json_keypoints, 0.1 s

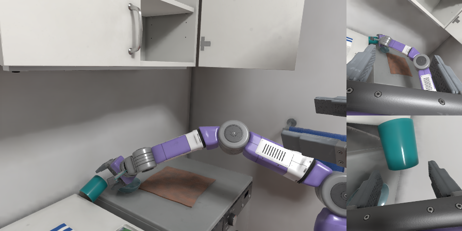R 744 -421 81, 69 -46 -56, 63 1 78, 80. L 291 77 444, 59 -81 -7, -71 -56 42, 94. Camera 501 447 529, 0 -98 -22, -100 -1 3
{"right": {"points": [661.4, -365.8, 147.7, 712.9, -421.7, 42.3, 775.7, -420.8, 119.7]}, "left": {"points": [220.0, 173.7, 452.4, 249.9, 45.2, 468.1, 331.4, 109.0, 420.1]}}

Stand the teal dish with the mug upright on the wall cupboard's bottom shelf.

{"right": {"points": [677.6, -372.2, 129.5, 729.9, -433.5, 28.5, 789.8, -430.5, 103.0]}, "left": {"points": [220.2, 173.6, 452.3, 250.1, 45.1, 467.9, 331.6, 108.8, 419.9]}}
